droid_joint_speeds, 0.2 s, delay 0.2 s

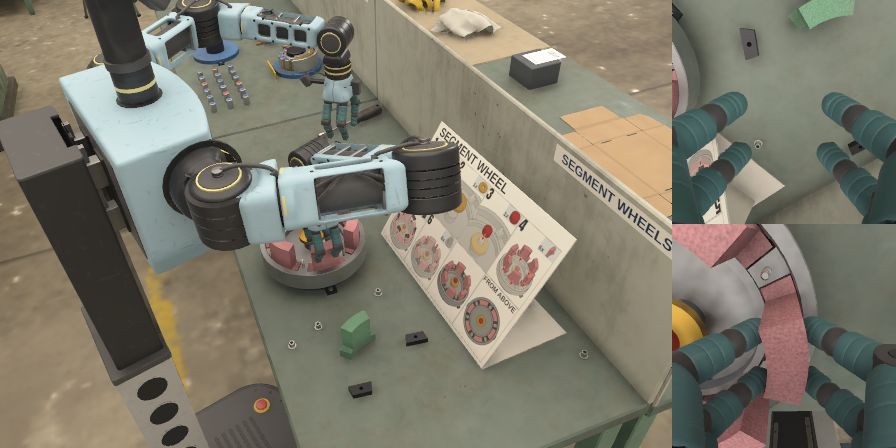R joints 92 29 -116 128 -105 70 24, 301 -67 108, 0 -1 -100, -23 -97 1, 18, tips 18 -17 130, 19 17 130, -19 17 130, -19 -17 130. L joints 93 39 -97 91 92 -85 -92, 514 170 204, 0 0 -100, 80 60 0, 44, tips 19 30 131, 19 -30 131, -19 -30 131, -19 31 131. Torso joints 777. Base. Camera -107 -832 919, 38 66 -65, 83 -55 -7

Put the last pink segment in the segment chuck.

[0.04, 0.01, 0.04, 0.02, 0.06, 0.03, -0.01, 0.74, 0.000, -0.035, 0.001, 0.000, 0.032, 0.001, 0.000, 0.034, 0.001, 0.000, -0.038, 0.001, 0.00, 0.00, 0.00, 0.00, 0.00, 0.00, 0.00, 0.61, 0.000, 0.000, 0.000, 0.000, 0.000, 0.000, 0.000, 0.000, 0.000, 0.000, 0.000, 0.000, 0.000, 0.000, 0.000, 0.00]
